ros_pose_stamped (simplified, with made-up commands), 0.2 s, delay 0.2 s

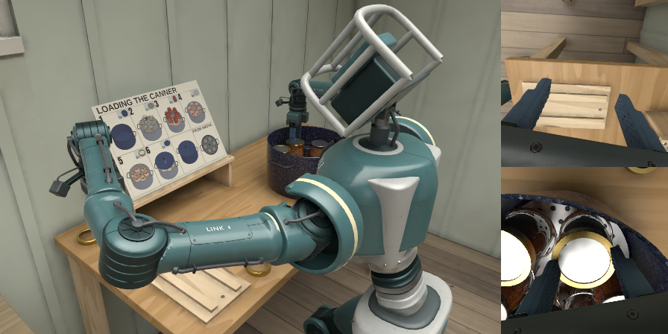R 547 -503 151, 0 0 -100, 25 -97 0, 58. L 437 400 261, 1 0 -100, 99 -17 1, 74. Base. Camera -247 755 765, 56 -69 -45, -77 -64 1
right_pose: {position: {x: 0.5474, y: -0.5030, z: 0.1509}, orientation: {x: 0.992, y: 0.127, z: 0.002, w: 0.001}}
right_gripper: {position: 0.0582}
left_pose: {position: {x: 0.4373, y: 0.4004, z: 0.2607}, orientation: {x: 0.765, y: 0.644, z: 0.001, w: 0.003}}
left_gripper: {position: 0.0741}
base: {forward: 0.0000, left: 0.0000, turn_left: 0.000}

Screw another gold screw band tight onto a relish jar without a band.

right_pose: {position: {x: 0.5497, y: -0.5051, z: 0.1479}, orientation: {x: 0.994, y: 0.110, z: 0.001, w: -0.003}}
right_gripper: {position: 0.0584}
left_pose: {position: {x: 0.4396, y: 0.3983, z: 0.2605}, orientation: {x: 0.765, y: 0.644, z: 0.001, w: 0.000}}
base: {forward: 0.0000, left: -0.0001, turn_left: 0.000}
